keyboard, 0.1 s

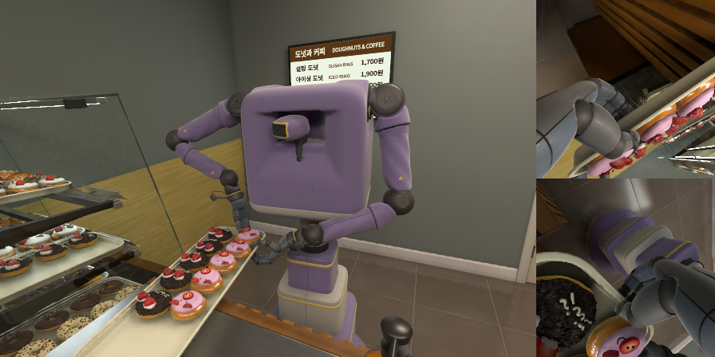R -130 494 969, 8 58 -81, 40 73 56, 0, tips 17 36 104, 26 51 105, 7 51 105. L -77 500 853, -94 -34 5, 34 -94 -3, 19, tips 17 -25 104, 26 -60 106, 7 -60 106. Camera 1422, -2 29 96, 100 6 0

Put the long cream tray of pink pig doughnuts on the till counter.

R> a1 s16 e1 L> a4 s16 e1 x15
